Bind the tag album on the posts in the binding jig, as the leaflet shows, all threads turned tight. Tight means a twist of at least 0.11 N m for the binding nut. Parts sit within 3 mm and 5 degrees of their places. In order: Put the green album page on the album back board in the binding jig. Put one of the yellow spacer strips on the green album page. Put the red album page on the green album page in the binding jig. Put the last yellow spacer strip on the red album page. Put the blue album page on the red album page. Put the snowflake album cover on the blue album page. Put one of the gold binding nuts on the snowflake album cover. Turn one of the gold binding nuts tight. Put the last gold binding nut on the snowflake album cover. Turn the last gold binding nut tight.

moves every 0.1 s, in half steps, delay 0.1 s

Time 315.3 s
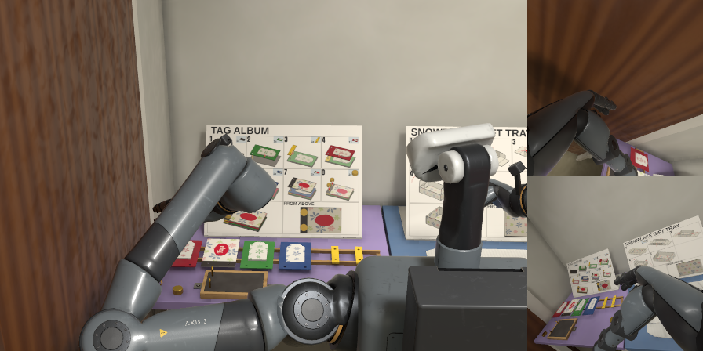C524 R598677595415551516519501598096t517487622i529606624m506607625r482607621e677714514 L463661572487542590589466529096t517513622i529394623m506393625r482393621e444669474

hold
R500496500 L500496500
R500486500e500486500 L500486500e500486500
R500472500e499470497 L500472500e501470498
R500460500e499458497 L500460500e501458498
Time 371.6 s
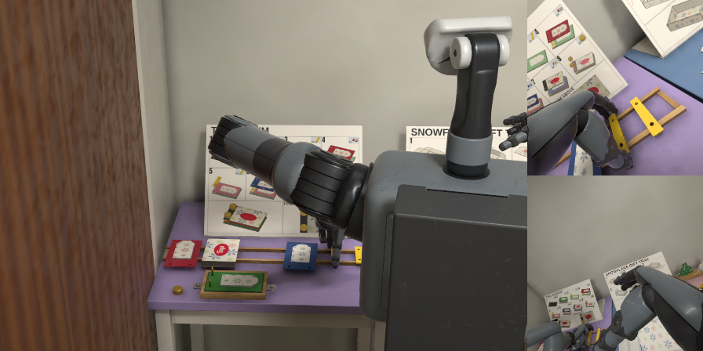C524 R626642608421551533539501592096t517487622i529606623m506607625r482607621e687680512 L544742657501600500494500400076t516499624i528407625m506406625r487460562e486637591

Lr500500497
hold
hold
L500482500t501490500i500505500m500505500r500499498
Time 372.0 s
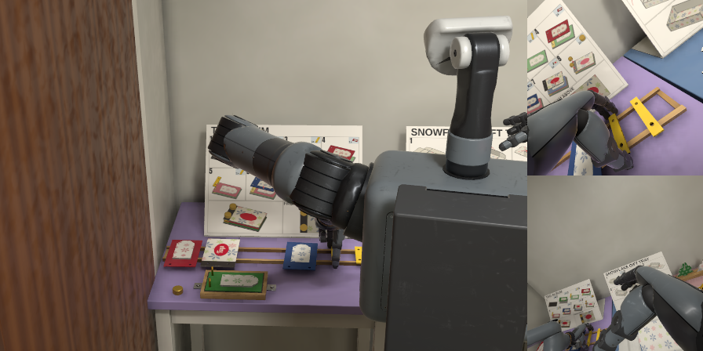C524 R626642608421551533539501592096t517487622i529606623m506607625r482607621e687680512 L544742657501600500494500400076t517499624i528407625m506407625r487460559e486637591

L500466500500498500500t501489500
L498458499500490500500r500499498
L493460495500480500500r500499499
L484464492500472500500r500499499
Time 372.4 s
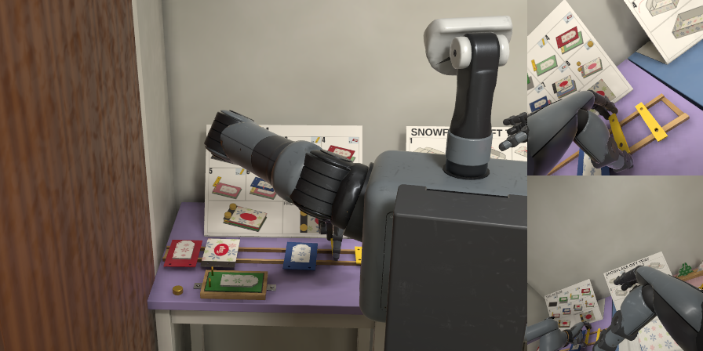C524 R626642607420551533539501592096t517487622i529606623m506607625r482607621e687680512 L543734657501600501502501400075t517498623i528407625m506407625r487458557e484633590

L475474488499468502500e493482495
L467486487499466502500
L466496486500466500500
L467500485498466499500
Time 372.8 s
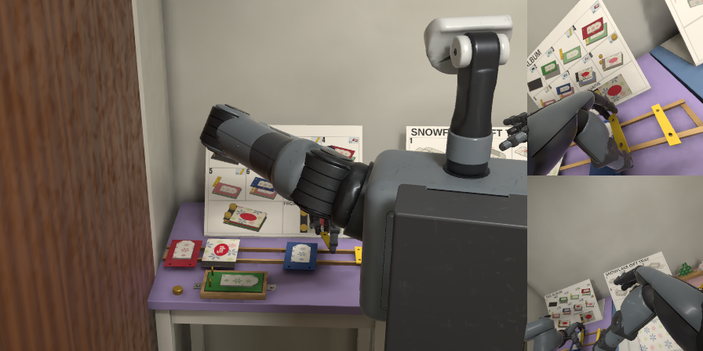C524 R626642607420551533539501592096t517487622i529606623m506607625r482607621e686680512 L537730654501600501526501403075t517498623i528407625m506407625r486458557e482631588

L469500486497466501500
L470500487499466502500
L472500488499466502500
L472500488499466502500
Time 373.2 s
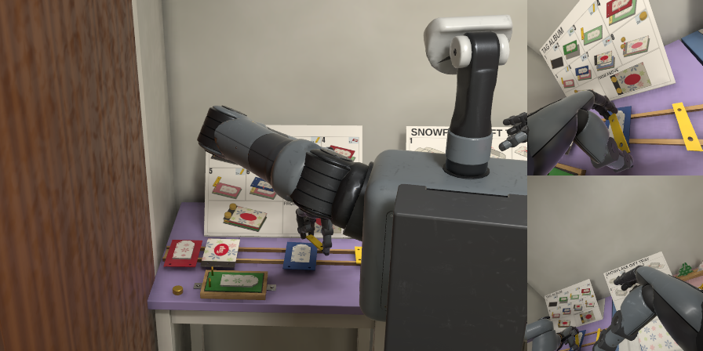C524 R626642608420551533539501592096t517487622i529606623m506607625r482607621e686680512 L530730651500600500550500413075t517498623i528407625m506407625r486458557e482631588

L473502489499466502500
L473502489499466502500
L473500489500466500500
L473500489500466500500
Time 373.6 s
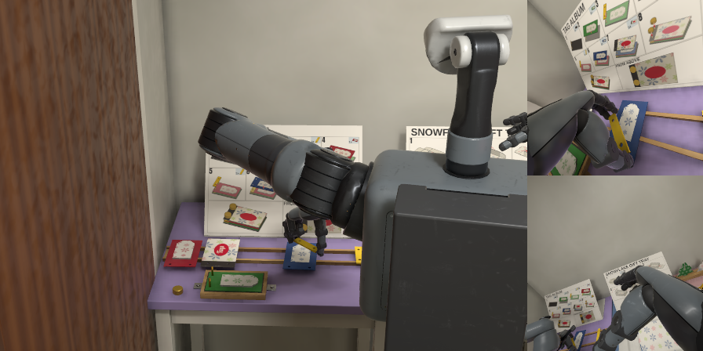C524 R626642608421551533539501592096t517487622i529606623m506607625r482607621e686680512 L524730649500600500570500429075t517498623i528407625m506407625r486458557e482632588

L475500488499466502500
L476500489499466502500
L477500491500466500500
L477500491500466500500
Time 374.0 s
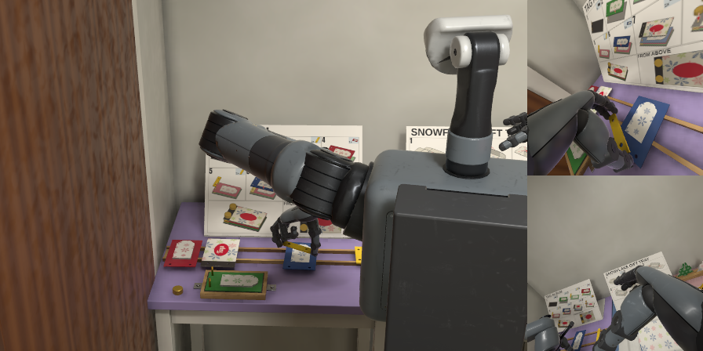C524 R626642608421551533539501592096t517487622i529606623m506607625r482607621e686680512 L519730647499600500586501450075t517498623i528407625m506407625r486458557e482633588

L475500490499466502500
L476500489499466502500
L475500490499466502500
L477500491500466500500
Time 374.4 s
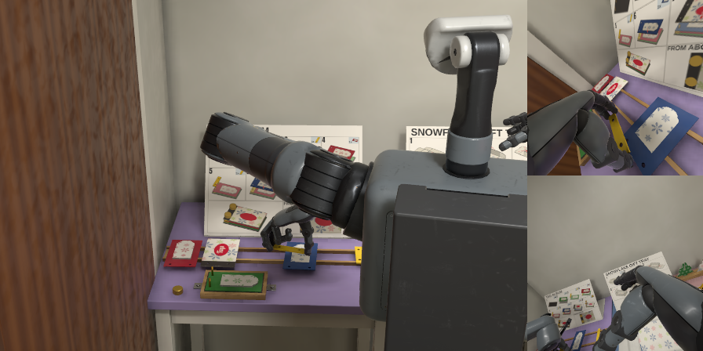C524 R626642607421551533539501592096t517487622i529606623m506607625r482607621e686680512 L513730645498600499596502473075t517498623i528407625m506407625r486458557e483635588

L478500490500466500500
L476500489500466500500
L475500490499466502500
L475500490497466501500
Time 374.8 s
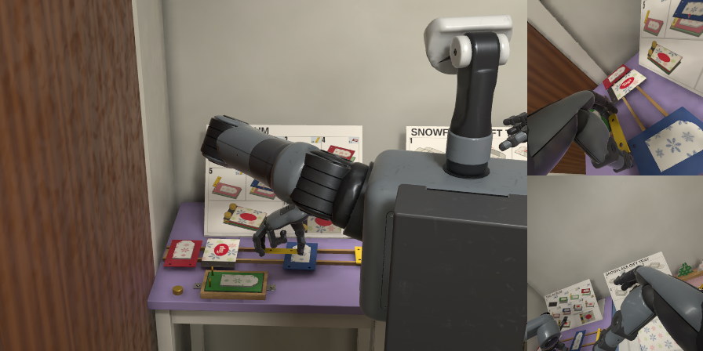C524 R626642607421551533539501592096t517487622i529606623m506607625r482607621e686680512 L508730643498600499600502499075t517498623i528407625m506407625r486458557e483636588

L478500490498466499500
L477500491500466500500
L475500490499466502500
L475500490499466502500
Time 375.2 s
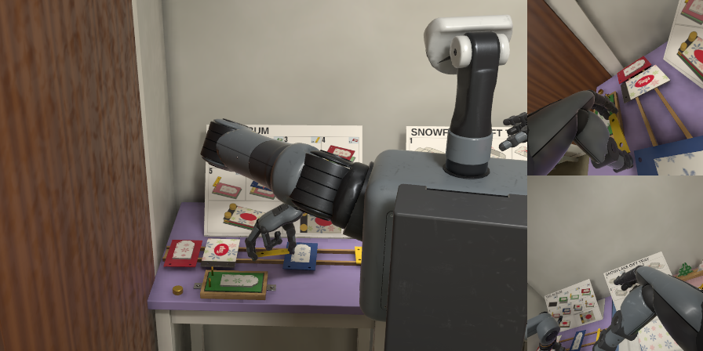C524 R626642607421551533539501592096t517487622i529606623m506607625r482607621e686680512 L503730641498600498597502525075t517498623i528407625m506407625r486458557e483638588

L475500490500466500500
L475500490500466500500
L475500490500466500500
L476500489500466500500
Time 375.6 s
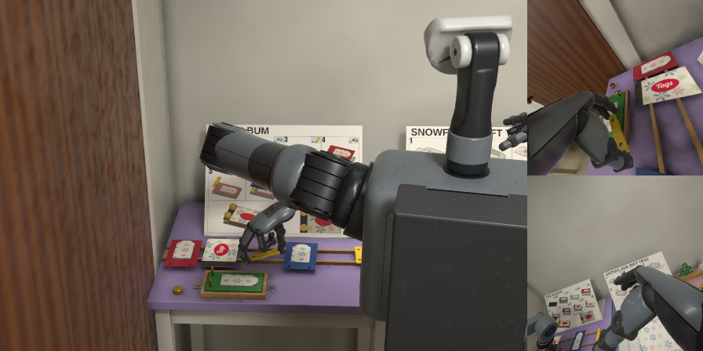C524 R626642608421551533539501592096t517487622i529606623m506607625r482607621e686680512 L497730638498600497587503549075t517498623i528407625m506407625r486458557e482639587

L473500489499466502500
L473500489499466502500
L475500490500466500500
L473500489500466500500
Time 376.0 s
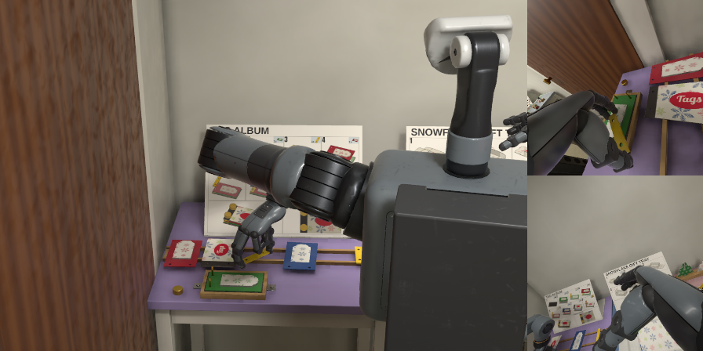C524 R626642608421551533539501592096t517487622i529606623m506607625r482607621e686680512 L492730636498600497572504570075t517498623i528407625m506407625r486458557e480641586

L472500488500466500500
L472500488500468500500
L469500489500466500500
L469498489500466500500
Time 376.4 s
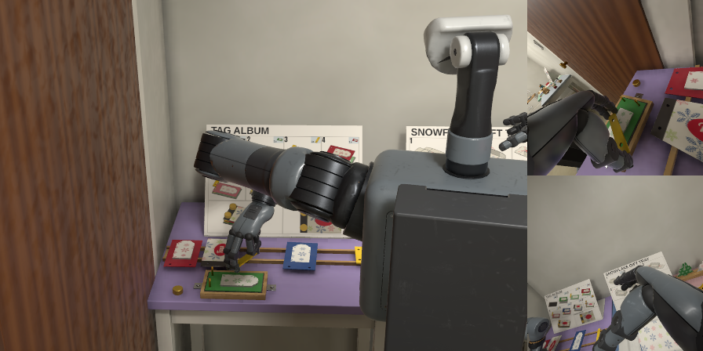C524 R626642607421551533539501592096t517487622i529606623m506607625r482607621e686680512 L486730634499600496552504586075t517498623i528407625m506407625r486458557e479642584

L469500486500466500500
L466500486500466500500
L464500485498468499500
L462500484500468500500
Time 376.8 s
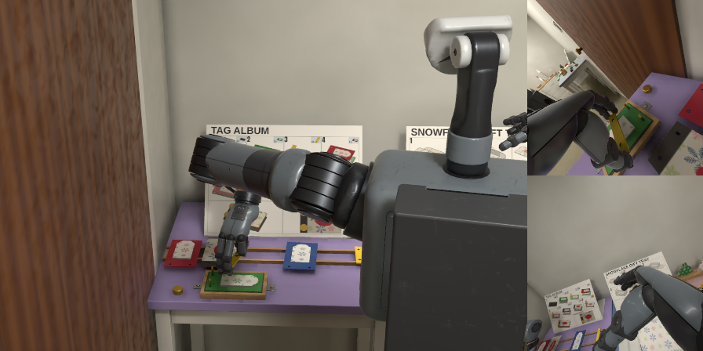C524 R626642607420551533539501592096t517487622i529606623m506607625r482607621e686680512 L478730631500600496528504596075t517498623i528407625m506407625r486458557e476643582

L462500484500470500500
L475498490500480500500
hold
L500500500
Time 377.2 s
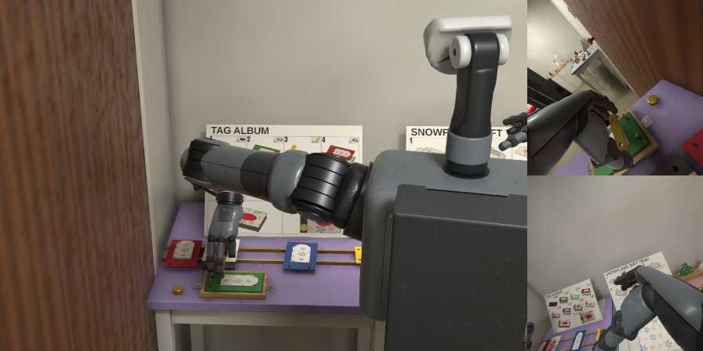C524 R626642607421551533539501592096t517487622i529606623m506607625r482607621e686680512 L473730629500600496514504599075t517498623i528407625m506407625r486458557e474644580

hold
L498500499500500500500
L487500494500492500500t500490501i500506501r500499500
L475500490500484500500
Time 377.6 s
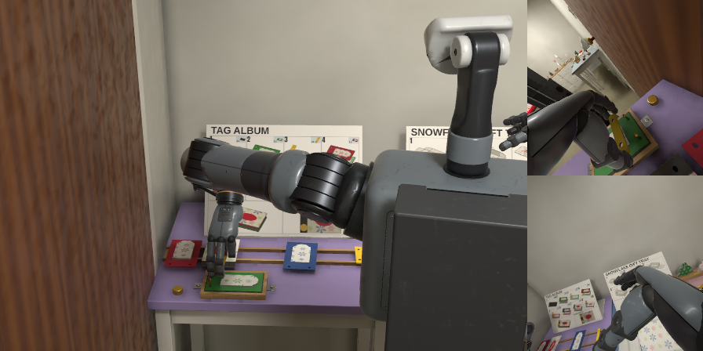C524 R626642608420551533539501592096t517487622i529606623m506607625r482607621e686680512 L472730628500600496512504599075t517498623i528407625m506407625r486458557e474644580

L473504489500488500500
L480506491
L489506495
hold
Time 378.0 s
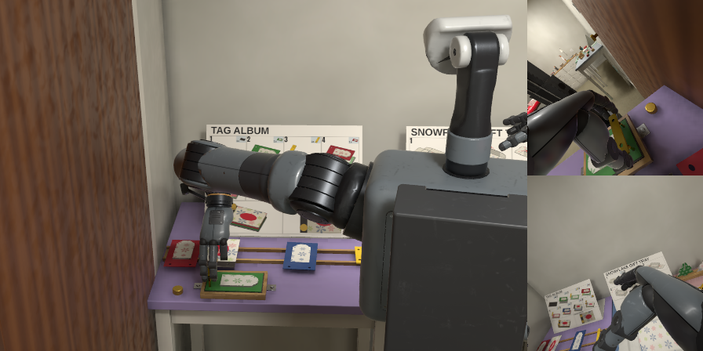C524 R626642607421551533539501592096t517487622i529606623m506607625r482607621e686680512 L468731626500600496506504600075t516499624i528407625m506407625r486457557e473644578

hold
hold
L499504502499500497500
L496510502500502493500
L497510501
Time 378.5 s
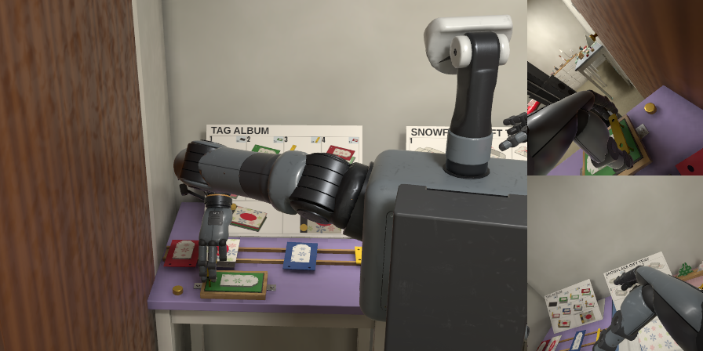C524 R626642607421551533539501592096t517487622i529606623m506607625r482607621e686680512 L468732627502600496506504600075t516499624i528407625m506407625r486457557e473645579

L500508500499500497500
L500508500
L500506500
L500506500
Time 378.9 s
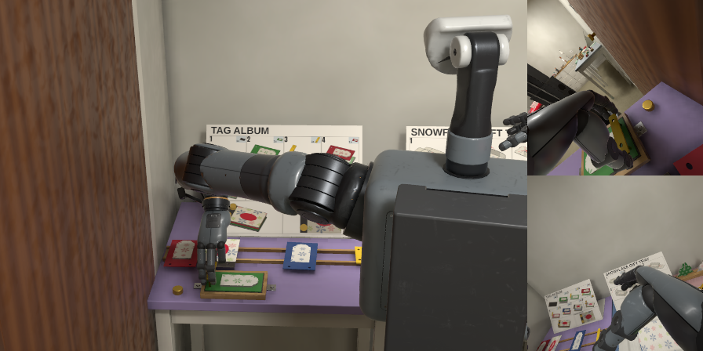C524 R626642607421551533539501592096t517487622i529606623m506607625r482607621e686680512 L467734627504600495507505600075t516499624i528407625m506407625r486457557e474647579

L500506500
hold
hold
hold
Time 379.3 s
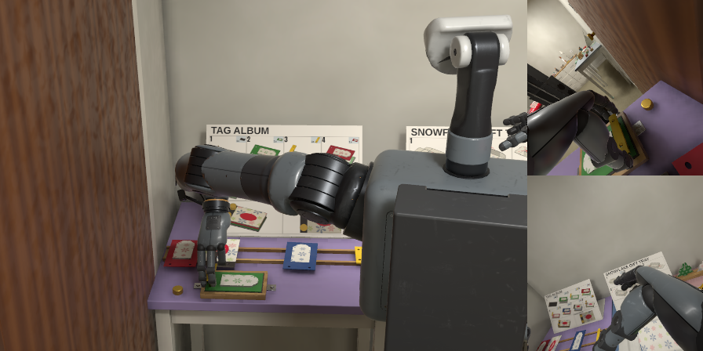C524 R626642608421551533539501592096t517487622i529606623m506607625r482607621e686680512 L467735627504600495507504600075t516499624i528407625m506407625r486457557e474647579

L500508500
L500516500
L501516498
L500512500
hold
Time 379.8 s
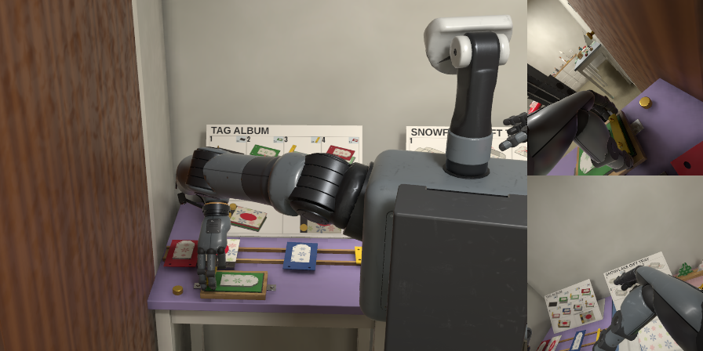C524 R626642608421551533539501592096t517487622i529606623m506607625r482607621e686680512 L467738627504600495507505600075t516499624i528407625m506407625r486457557e476649580

hold
hold
Lt501495500i500503500m500502500
Lt500501500i500501500m500501500
Li500499500m500499500
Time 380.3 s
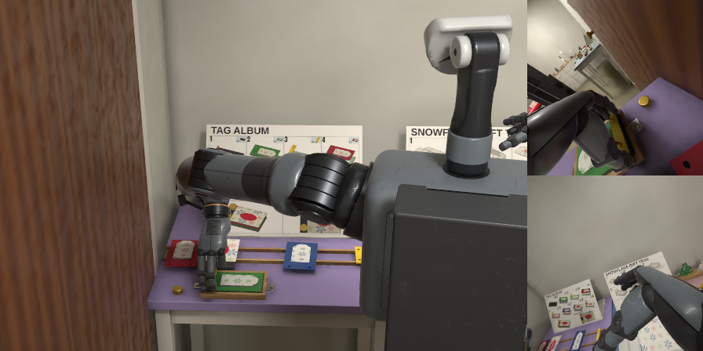C524 R626642607421551533539501592096t517487622i529606623m506607625r482607621e686680512 L467738627504600495507504600076t517499624i528407625m506407625r486457557e476649580

Lt500501500i500498500m500498500
Lt500501500i500497500m500497500
Lt500502500i500497500m500497500
Lt500504500i500497500m500496500
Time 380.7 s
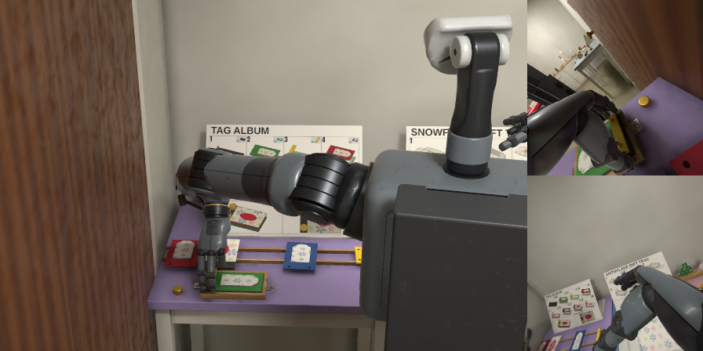C524 R626642608421551533539501592096t517487622i529606623m506607625r482607621e686680512 L467738627504600495507504600080t516501623i528404625m506404625r486457557e476649580

Lr500502504
Li500499500r500501505
Lt500501500r500501505
Lr500501505
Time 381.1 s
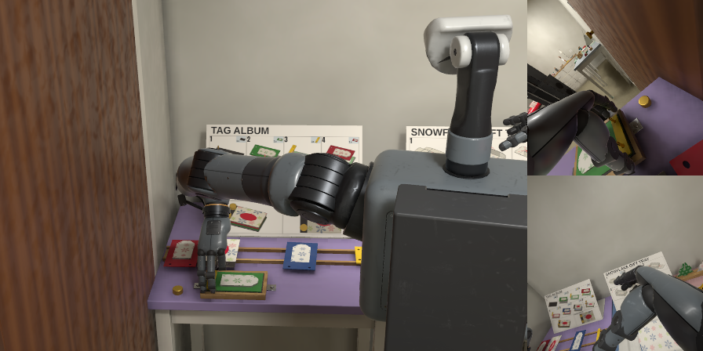C524 R626642608421551533539501592096t517487622i529606623m506607625r482607621e686680512 L467738627504600495507504600087t516505623i528402625m506401625r487458561e476649580

Lr500501505
Lr500501504
hold
hold
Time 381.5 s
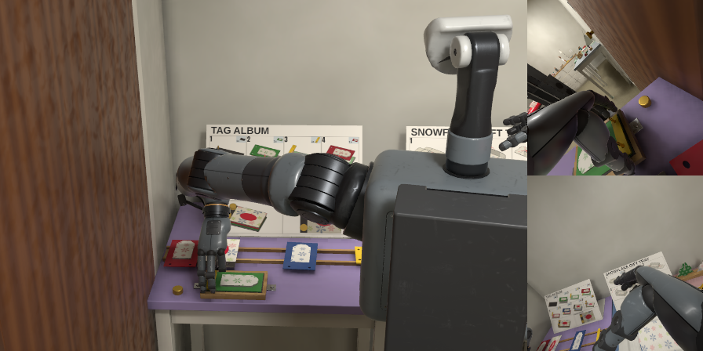C524 R626642608421551533539501592096t517487622i529606623m506607625r482607621e686680512 L467738627504600495507504600088t516505623i528402625m506401625r487459566e476649580

L500480500t501498500i500501500m500501500
L500460500503504502500t501494501i500503500m500503500r500500499
L494450508513518509500t500498500i500502500m500502500r500500501
L490454518523530516500t500497500
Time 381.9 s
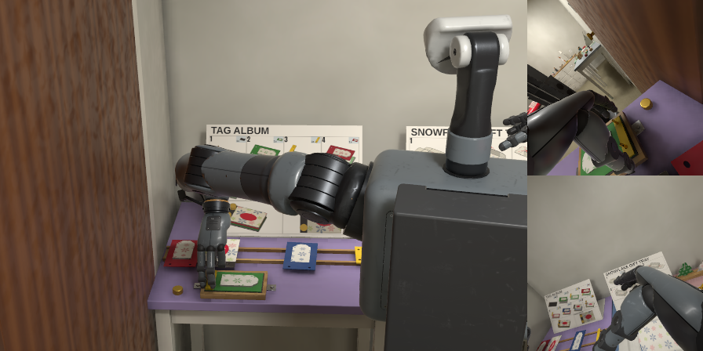C524 R626642608421551533539501592096t517487622i529606623m506607625r482607621e686680512 L467733627502600498510502599083t517502624i528404625m506403625r487459566e472643578

L486462524534536525500t500501500m500501500
L485474526541540535500t500501500
L486478527545540540500
L488480525543538544500
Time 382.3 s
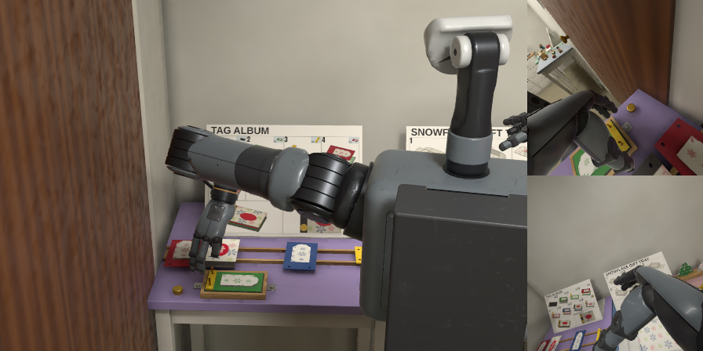C524 R626642608420551533539501592096t517487622i529606623m506607625r482607621e686680512 L463726634485595526539482590082t517502624i528404625m506404625r487459567e465632571

L486484527538538548500
L485486533528540548500
L480492540508546544500e512500518
L477498545487548540500
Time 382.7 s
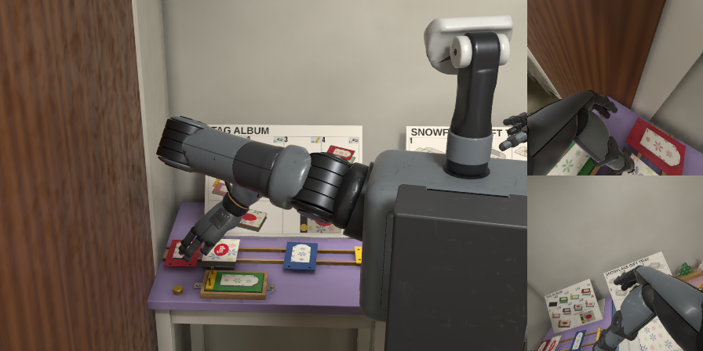C524 R626642607420551533539501592096t517487622i529606623m506607625r482607621e686680512 L460721642469577556571480567082t517503624i528404625m506404625r487459567e465629570

L477506545466546528500
L476514542451544512500
L476516542441542498500
L476518542441540491500
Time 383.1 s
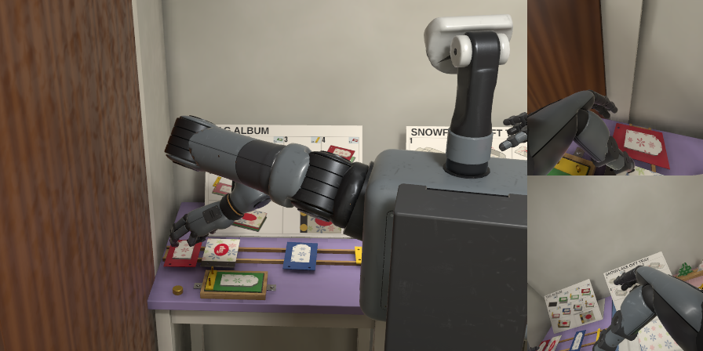C524 R626642608421551533539501592096t517487622i529606623m506607625r482607621e686680512 L455724651475586544592507539082t517503624i528404625m506404625r487459567e469631575

L475518544442542485500
L477520545446544483500
L478522543460540485500
L481526535473532489500
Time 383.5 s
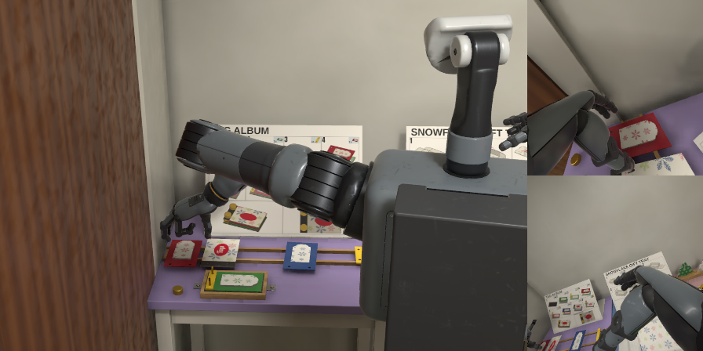C524 R626642607421551533539501592096t517487622i529606623m506607625r482607621e686680512 L451728659493599509600507506082t517503624i528404625m506404625r487459567e474637581

L488530521486520493500
L495530507
L500518500500502500500
hold
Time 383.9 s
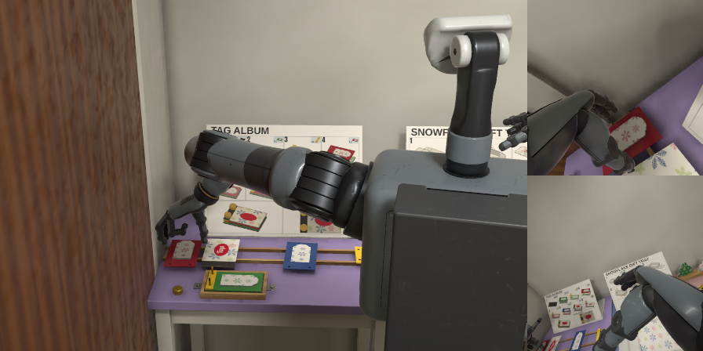C524 R626642608421551533539501592096t517487622i529606623m506607625r482607621e686680512 L449734663498600500600502494082t517503624i528404625m506404625r487459567e478642584

L501500498
hold
Lt500502500i500498500m500498500
L496502499501500498500
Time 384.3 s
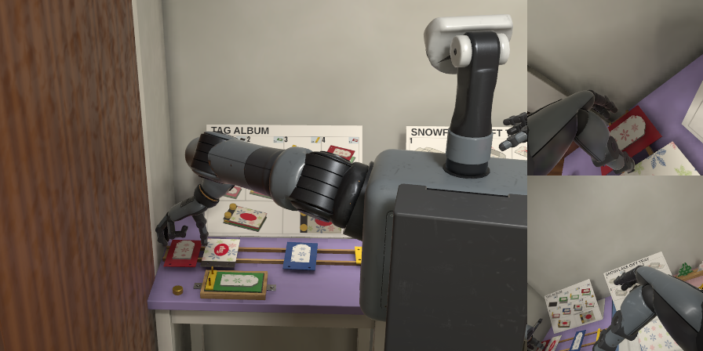C524 R626642608421551533539501592096t517487622i529606623m506607625r482607621e686680512 L449735663497600500600503493083t517503624i528403625m506404625r487459567e478642584

L490504500i500499500
L487506501501500498500
L489508502
L492510502501498498500
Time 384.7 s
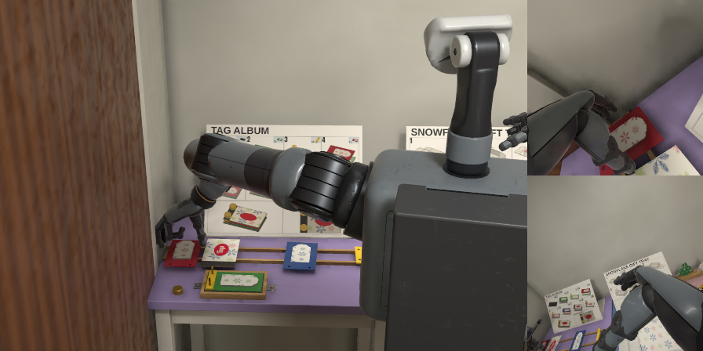C524 R626642607421551533539501592096t517487622i529606623m506607625r482607621e686680512 L447736663499600500600501493086t517505624i528402625m506402625r487459567e478644584

L494514501
L496516499
L496516499
L496514499
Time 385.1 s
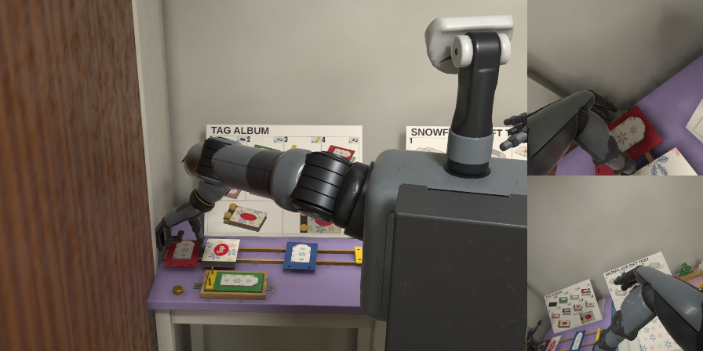C524 R626642607420551533539501592096t517487622i529606623m506607625r482607621e686680512 L446739663499600501600501494086t517505624i528402625m506403625r487459567e480646585

L496510499
hold
Lm500498500
hold
Lm500497499
Lt500503500i500497500m500494499
L498500499t501506499m500491499
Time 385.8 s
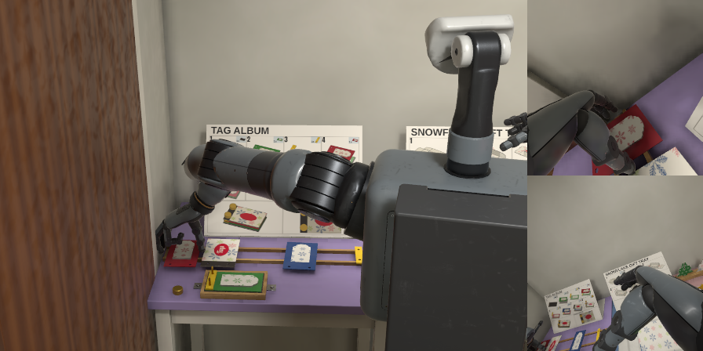C524 R626642607420551533539501592096t517487622i529606623m506607625r482607621e686680512 L446740663499600501600501494087t517505624i528402625m506403625r487459567e480647585

L501496498t501507499m500489499
Li500497500
L501494498t500501500m500494499
hold
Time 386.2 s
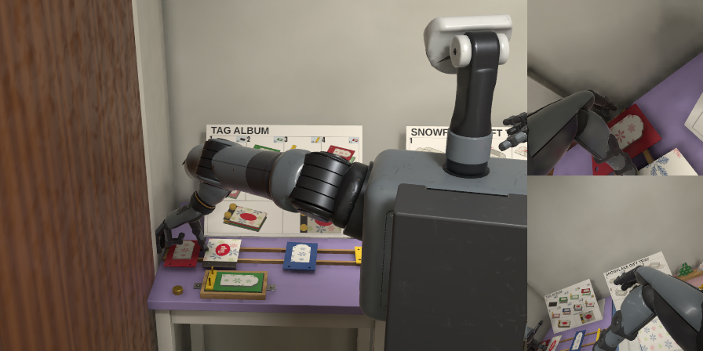C524 R626642608420551533539501592096t517487622i529606623m506607625r482607621e686680512 L447740663499600501600501494096t517511622i529397624m506395625r487459567e480646584

L501496498
Lt500499500
L500500500m500498499
hold
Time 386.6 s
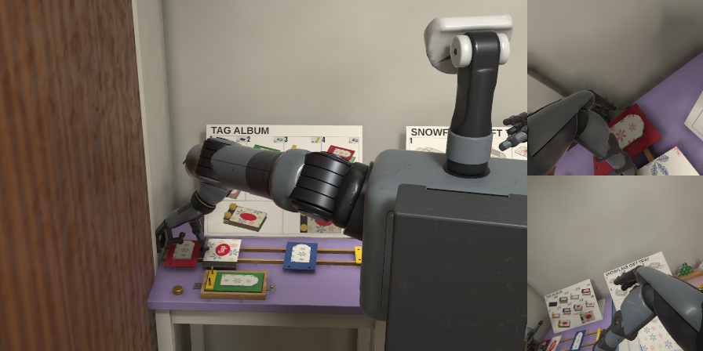C524 R626642608420551533539501592096t517487622i529606623m506607625r482607621e686680512 L447739663499600501600501494096t517511622i529397624m506394624r487459567e479646584

Lm500499499
Lt499498501i500502500m500502500
L497500501t499496502i500502501r500500499
Lt500492502i500504501m500504501r500500498
L497504501t500501500i500499500r500501500
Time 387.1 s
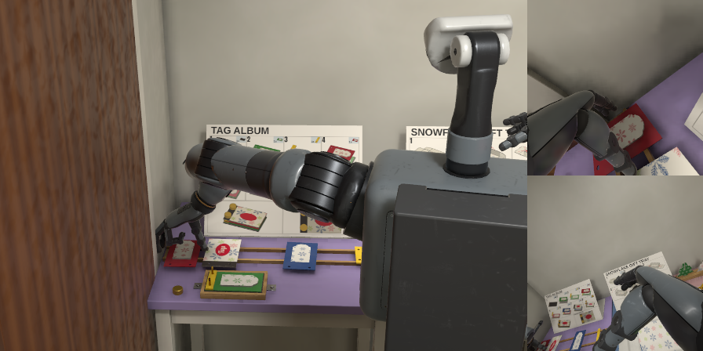C524 R626642607420551533539501592096t517487622i529606623m506607625r482607621e686680512 L447739663499600501600501494094t517507624i529398625m506396624r487459567e480646584

L500506500t500502499i500499500m500502500
L500508500t500504499r500500501
L500508500
hold
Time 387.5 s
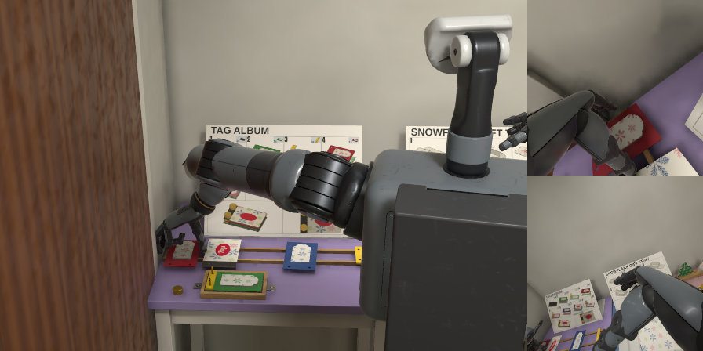C524 R626642607420551533539501592096t517487622i529606623m506607625r482607621e686680512 L447740663499600501600501494093t517508623i529398625m506399625r487460567e480647585

L500506500m500499500
hold
hold
L501496498t500496500i500504500m500504500
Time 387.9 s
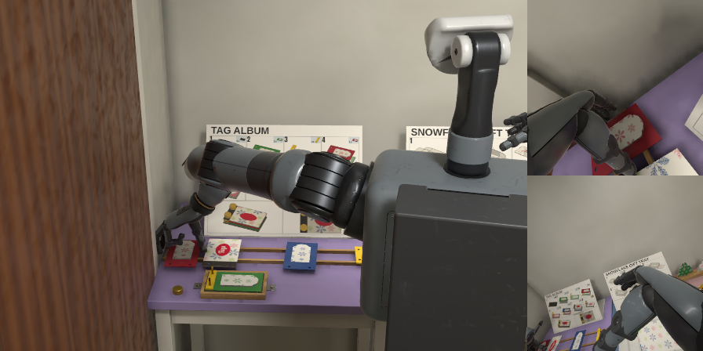C524 R626642607420551533539501592096t517487622i529606623m506607625r482607621e686680512 L447740663499600501600501494093t517508623i529398625m506399625r487460567e480647585

L501486498
L500480500i500504500
L500478500t500497501i500499500m500501500
L500482500t500492501i500502500m500503500r500500498
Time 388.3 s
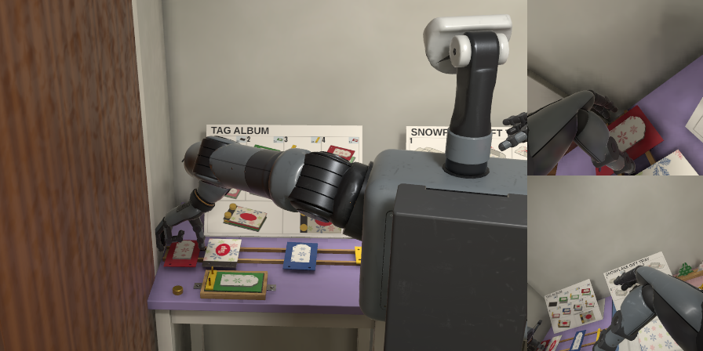C524 R626642608420551533539501592096t517487622i529606623m506607625r482607621e686680512 L447737663499600501600501494085t517504624i528402625m506402625r487460567e478644584

L500488500t500499500i500501500m500501500r500501500
L500494500t500502500r500500501
Lt500505499m500499500r500500501
hold
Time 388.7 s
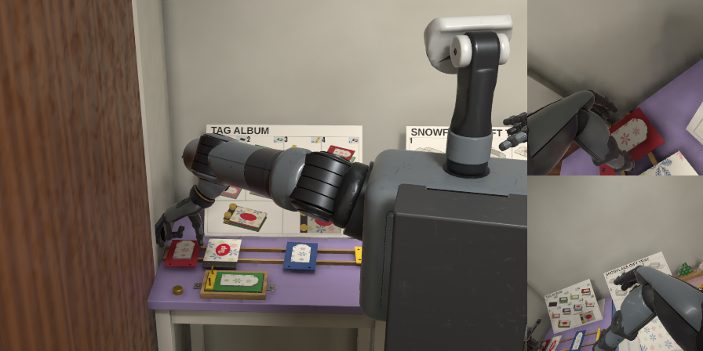C524 R626642608421551533539501592096t517487622i529606623m506607625r482607621e686680512 L447735663499600501600501494084t517503624i528403625m506404625r487460567e478643583

hold
L503500499t500501500i500499500m500498500
L504502501
L504502501m500499500
hold
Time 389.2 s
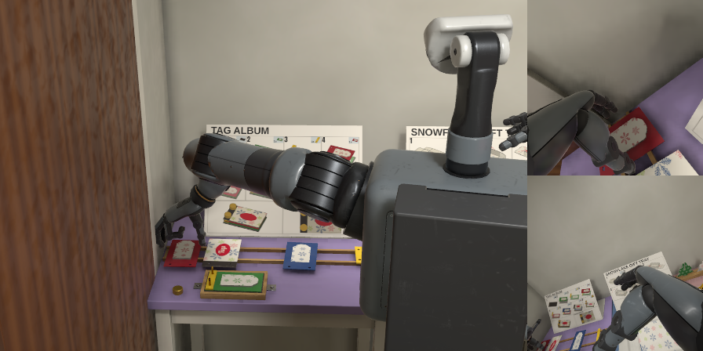C524 R626642607421551533539501592096t517487622i529606623m506607625r482607621e686680512 L447735663499600501600501494086t517505624i528402625m506402625r487460567e478643584

L503500499
L503500499
hold
hold
